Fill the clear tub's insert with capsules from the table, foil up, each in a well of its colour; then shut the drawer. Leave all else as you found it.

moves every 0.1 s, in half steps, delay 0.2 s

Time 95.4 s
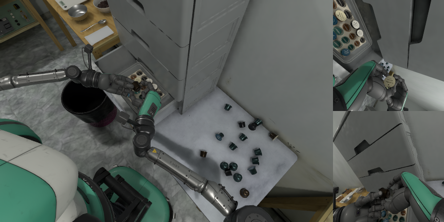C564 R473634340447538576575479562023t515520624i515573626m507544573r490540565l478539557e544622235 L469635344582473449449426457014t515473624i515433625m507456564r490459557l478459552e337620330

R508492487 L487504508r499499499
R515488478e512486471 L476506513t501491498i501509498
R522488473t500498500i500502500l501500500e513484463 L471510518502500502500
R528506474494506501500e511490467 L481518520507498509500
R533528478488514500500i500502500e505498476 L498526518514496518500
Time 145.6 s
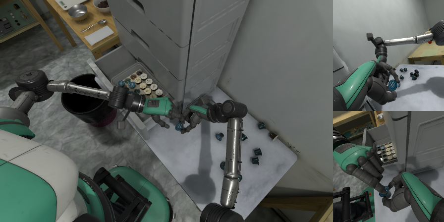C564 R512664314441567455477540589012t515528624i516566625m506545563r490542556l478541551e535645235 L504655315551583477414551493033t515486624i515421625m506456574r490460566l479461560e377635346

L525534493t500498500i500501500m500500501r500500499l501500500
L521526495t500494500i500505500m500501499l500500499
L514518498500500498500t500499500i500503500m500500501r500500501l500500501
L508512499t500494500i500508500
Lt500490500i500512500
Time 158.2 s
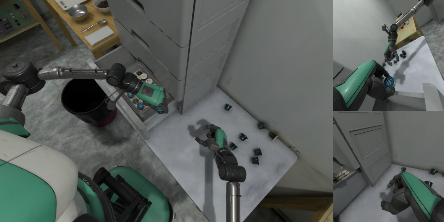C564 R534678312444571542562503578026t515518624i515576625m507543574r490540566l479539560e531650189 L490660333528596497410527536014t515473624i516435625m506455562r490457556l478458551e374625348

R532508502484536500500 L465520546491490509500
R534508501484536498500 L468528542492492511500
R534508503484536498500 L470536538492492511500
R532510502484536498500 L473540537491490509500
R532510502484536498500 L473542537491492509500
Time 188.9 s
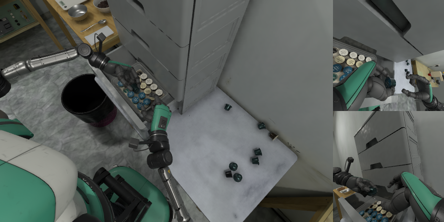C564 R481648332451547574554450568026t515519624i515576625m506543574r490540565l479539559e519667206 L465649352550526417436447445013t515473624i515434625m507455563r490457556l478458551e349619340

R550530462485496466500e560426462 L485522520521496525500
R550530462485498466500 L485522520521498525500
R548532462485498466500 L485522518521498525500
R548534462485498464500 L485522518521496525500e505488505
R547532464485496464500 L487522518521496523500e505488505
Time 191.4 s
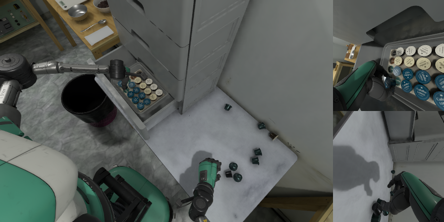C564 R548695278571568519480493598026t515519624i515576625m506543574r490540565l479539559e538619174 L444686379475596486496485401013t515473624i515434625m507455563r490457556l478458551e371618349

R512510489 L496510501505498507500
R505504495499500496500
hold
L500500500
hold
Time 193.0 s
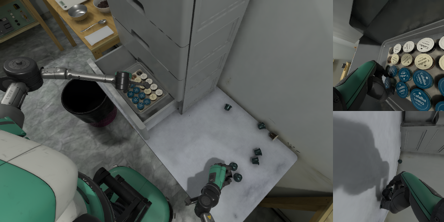C564 R561704275579561507491500600018t515524624i515571625m506543574r490540565l479539559e537628176 L443694381470595495498495400014t515473624i515433625m507455563r490457556l478458551e375622349

Rt501505498i501495498m500500498r500501499l500500499 L500500498t500502500i500498500
R500498500500502500500t501509497i502491497m500500497r500500497l501500497 Lt500506500i500494500m500500502r500501501l500501501
R500490500m500500497 L500498498t500507500i500491500m500501506r500501502l500500503
R500476500t501510498i501491498m500500497r500500497l501500497 L500494500i501491500r500502506l500501504
R500464500m500500497r500500497 L498488500i501495500m500500506r500501504l501502505
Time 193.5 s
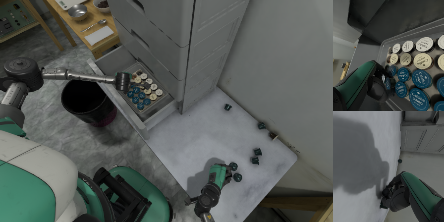C564 R561704275579561506492500600012t515528624i516567625m506543571r491540563l479539557e537628176 L443695380470595495498495400021t515478624i515428625m507455564r490457556l478458552e375623349

R496456501500498498500m500500497l500500498 L498482500i500501500m500500505r500503504
R473458517501490494500i501490498m500500497r499500497l500500498 L500474500m500500504r500502503l500500502
R449462535502482488500 L502470498498500500500r500501503l500500502e495482503
R431462549502476482500m500500497r500501497l500501498 L507468493493502495500m500500502
R422460556503472480500e501532520 L512466487487504490500r500500502
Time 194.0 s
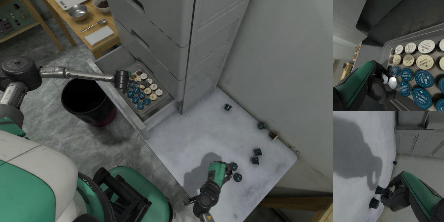C564 R558694277580559510487500599011t515529624i516567625m506543567r490540559l479539554e538623175 L443690380471595495498494400027t515482624i515424625m507456573r490461563l478460557e374621349

R417456559505470480500 L517460480482506483500r500499502
R417454559505470480500m500501498r499501499l500501499 L520452474476508481500l501501501
R417458557503470480500 L522450473474510480500
R417456557503470480500 L524448473475508478500
R419456558505470480500m500501500r500502499l500501499 L524448473475508478500
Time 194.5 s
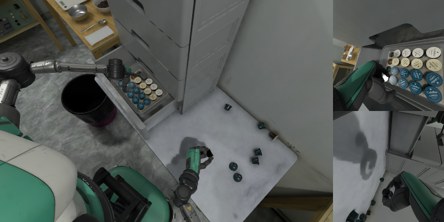C564 R537682294584544533462502592012t515529624i515567625m506544563r490541557l478541552e538632181 L448680375482597482491480402027t515482624i515424625m507456575r490460566l479461559e370617349

R419456558505470480500 L522448473475508478500t500503500i500497500
R420456556503470480500e499536554 L524448473475510478500
R418456555503470480500e500532559 L524448473473510478500t500503500
R418454555503470480500e499528563 L524450473472508480500i500499500
R420454556503470480500e497524566 L524450473474508480500
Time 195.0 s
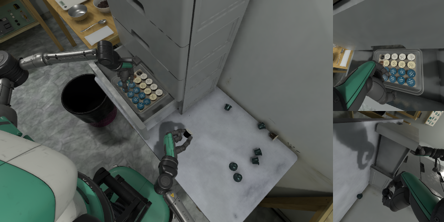C564 R515670310578527556440510579012t515529624i515567625m506545563r490543556l478542551e537644192 L455666367499592460477461411031t515484624i515422625m507456575r490460566l479461560e366614348

R420456554503470480500e496518570 L524452473475508478500
R418458553503470480500e498512574 L524452473475508478500
R416460553503470480500e495506580 L524454473475508478500
R418462555503470480500e495500582 L524454473475508478500
R422464552502470482500 L522458473476508481500
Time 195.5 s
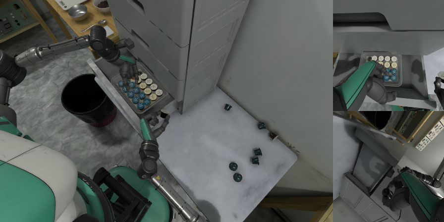C564 R492658326564512576423522561012t515529624i515567625m506545563r490543556l478542551e536650211 L462652358511579440462447424032t515485624i515421625m507456575r490460566l479461560e365613348

R429468547502472484500 L521464477480508483500
R444476537502478486500 L517472480484506488500
R460482527501484490500 L512480484487504490500
R478488515 L507488491493502493500
R491496507500496498500
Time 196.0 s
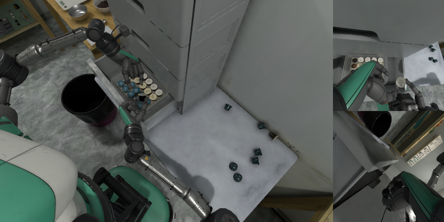C564 R473650339546502589416533542012t515529624i515567625m506545563r490543556l478542551e534649231 L468642352518564425449441437032t515485624i515421625m507456575r490460566l479461560e366614348

hold
hold
hold
hold
L504508486498498500500t500497500i500503500
L506518475496498497500t500496500i500504500m500500499r500500499
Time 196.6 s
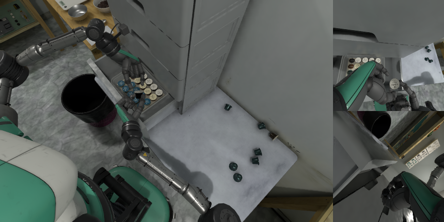C564 R471649341543501590415534540012t515529624i515567625m506545563r490543556l478542551e533648234 L468641351519562424448441439032t515485624i515421625m507456575r490460566l479461560e366614348

L506522473496498497500t500498500i500502500r500500499
L505518478498498498500t500497500i500503500
L504512486t501492499i501507499m500500498r500500498l500499498
L501508492t500496500i500504500m499500501r500500501l500499500
Lt500493500i500507500r500500501l500500501
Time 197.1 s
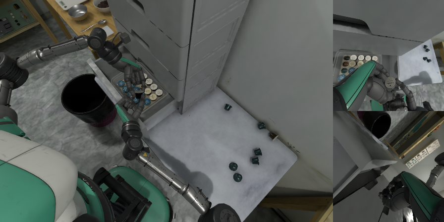C564 R471649341543501590415534540012t515529624i515567625m506545563r490543556l478542551e533648234 L470646345521560423448441439026t515481624i515426625m507456574r490460565l479461559e365616347

Rt501507498i501493498 L500500498t500491501i500509501
Rt500502499i500498499 Lt500500501i500501500
Rt500499500i500501500 Lt500498499i500504499m500500498r500500499l500500499
Rt500499500i500501500 Lt500493497i501508497m500500497r500500497l501500497
Rt500498500i500502500 Lt501491497i501509497
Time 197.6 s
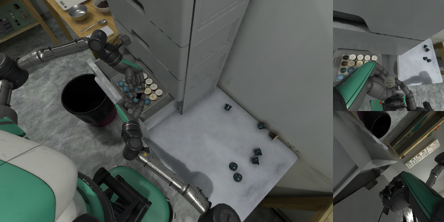C564 R471649341543501590415534540013t515528624i515567625m506545563r490543556l478542551e533648234 L470646345521560423448441439017t515476625i515431626m506456574r490460566l479461560e364616347

Rt500498500i500502500 Lt501489498i501510498m500500497r500500497l501500497
Rt500495500i500504500m500500501 Lm500500497r500500497
Rt500495500m500499505r500499502l500499501 Lm500500497r500500497l500500498
Rm500498507r500498506l501498505 Lm500500497r500500497l500500498
Rm500499507r500499504l500498504 Lt501491498m500500497r500500497l500499498
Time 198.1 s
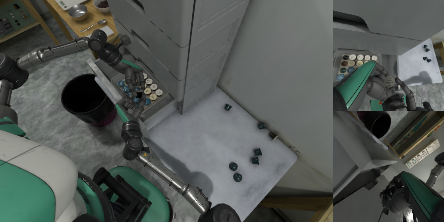C564 R471649341543501590415534540020t515524624i515571625m506545564r490543556l478542551e533648234 L470646345521560423448441439013t515473624i515433625m506456569r490460561l479461556e364616347

Rm500500506r500497504l501499506
Rr500499505 Lm500500497r500499498l500499498
Rl501499504
Rr500501503
R498498498m500500501 Lm500499498r499499499l500499499
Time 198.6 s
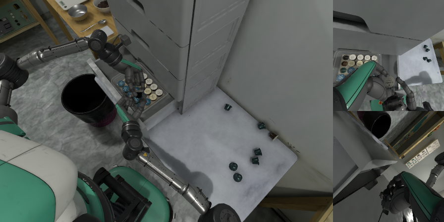C564 R471649341543501590415534540022t515521624i515573625m506544573r490540564l479539558e533648234 L470646345521560423448441439013t515473624i515433625m506456565r490460558l479459552e364616347

R497498492r500500501 L497494506
R494498485 L496488512
R489500474 L493482521r500498499
R490502468500502502500t500497500i499503500 L492480527500498500500
R519508476499508508500 L490494531504496501500
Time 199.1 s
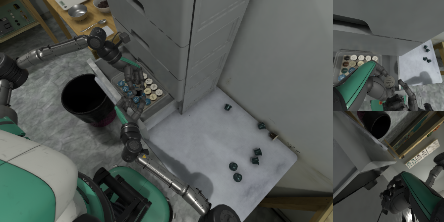C564 R470648338543501590415534540022t515521624i515573625m506544574r490540566l479539560e533648234 L470645346521560423448441439014t515473624i515433625m506455563r490459557l478458551e364616347

R558518490496514514500i500502500 L488514531510494499500
R585526496494518517500 L485528534516492500500e479494493
R598532495491520519500 L483532536518490500500
R600532496491520519500 L480532540520488501500
R602532496493522519500 L480536540520486501500
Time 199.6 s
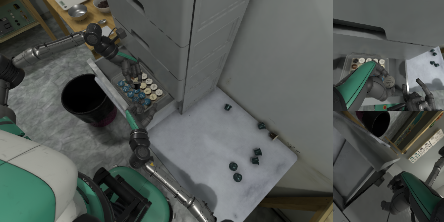C564 R480652334550508586416528547026t515518624i515575625m506544574r490540566l479539560e536649224 L467646354524565428450445433014t515473624i515433625m506455562r490457556l478458551e362615347

R601532498493522521500e514480454 L480536542520486501500
R602534496493522521500e514476459 L480536544520488503500
R604532496493522519500e513478465 L482536542520488503500
R602534496491522519500e510484471 L482538542522488501500
R601532498491522521500 L480538542522488501500
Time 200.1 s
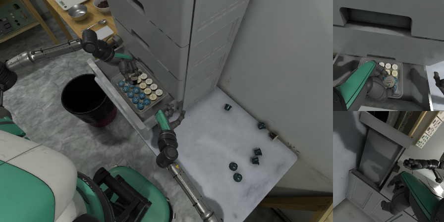C564 R508662332563524574422516561026t515518624i515575625m506544574r490540566l479539560e540644211 L462656366531577444459458419014t515473624i515433625m506455562r490457556l478458551e356615344

R601532498491520521500 L480538544520488501500
R601532498493520521500 L482540544520486501500
R603532498493522519500 L484540544520486501500
R603534498491522519500 L484540544520488501500
R603534498491522521500 L484540544520488501500
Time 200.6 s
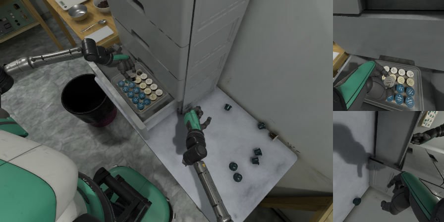C564 R539672330570544557435506576026t515518624i515575625m506544574r490540566l479539560e542639205 L457668380535587466471475408014t515473624i515433625m506455562r490457556l478458551e353616342

R603534498493522521500 L486542544520486501500
R603534498493522521500 L488542545520486501500
R603534498491520519500 L494540546520488501500
R603532498491520519500 L502536545520488503500
R603532498491522521500 L508532542518490502500
